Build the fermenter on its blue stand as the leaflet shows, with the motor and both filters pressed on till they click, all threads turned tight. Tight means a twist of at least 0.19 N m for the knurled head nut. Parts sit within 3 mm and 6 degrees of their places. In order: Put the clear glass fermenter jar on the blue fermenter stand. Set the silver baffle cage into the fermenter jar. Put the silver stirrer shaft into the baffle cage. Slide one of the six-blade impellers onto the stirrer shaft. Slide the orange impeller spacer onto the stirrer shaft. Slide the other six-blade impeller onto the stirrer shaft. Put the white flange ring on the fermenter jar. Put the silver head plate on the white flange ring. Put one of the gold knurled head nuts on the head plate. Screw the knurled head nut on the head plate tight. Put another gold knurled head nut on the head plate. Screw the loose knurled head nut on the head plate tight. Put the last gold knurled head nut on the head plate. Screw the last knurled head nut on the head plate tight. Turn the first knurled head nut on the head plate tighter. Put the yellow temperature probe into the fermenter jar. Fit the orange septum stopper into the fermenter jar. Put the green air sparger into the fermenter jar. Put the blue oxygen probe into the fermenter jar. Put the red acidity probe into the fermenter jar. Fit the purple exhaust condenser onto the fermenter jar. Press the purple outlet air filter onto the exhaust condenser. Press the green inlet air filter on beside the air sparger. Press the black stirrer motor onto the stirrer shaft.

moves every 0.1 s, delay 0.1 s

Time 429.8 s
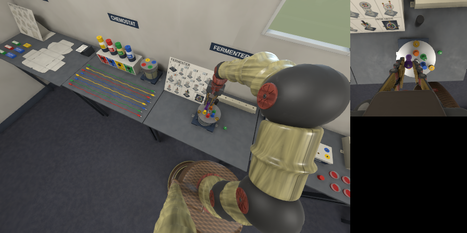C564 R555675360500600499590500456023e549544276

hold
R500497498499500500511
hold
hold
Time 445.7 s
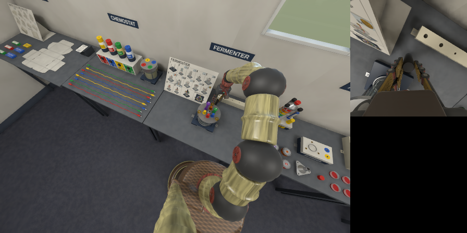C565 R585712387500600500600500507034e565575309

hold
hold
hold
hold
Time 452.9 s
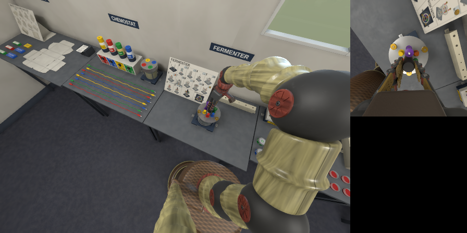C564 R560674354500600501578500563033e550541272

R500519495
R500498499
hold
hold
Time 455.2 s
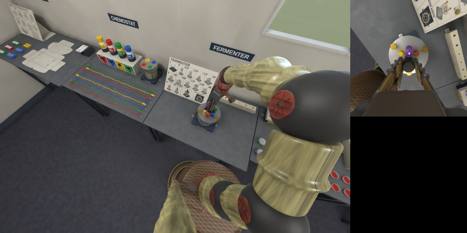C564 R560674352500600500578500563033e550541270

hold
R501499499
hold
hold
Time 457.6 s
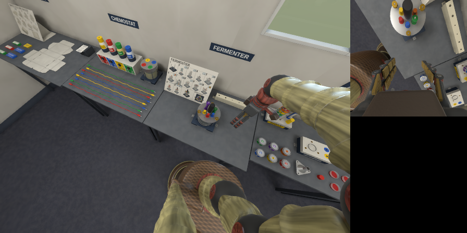C564 R587653318500600501578500563080e549530236

hold
hold
hold
hold
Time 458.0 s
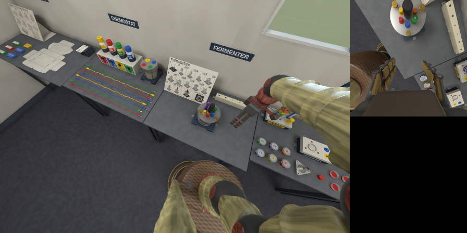C564 R587653318500600501578500563080e549530236

hold
hold
hold
hold
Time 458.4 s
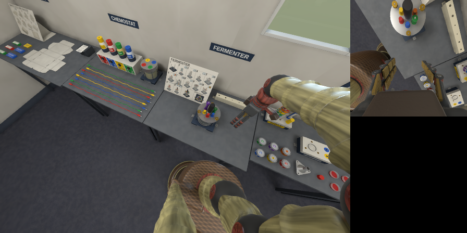C564 R587653318500600501578500563080e549530236

done
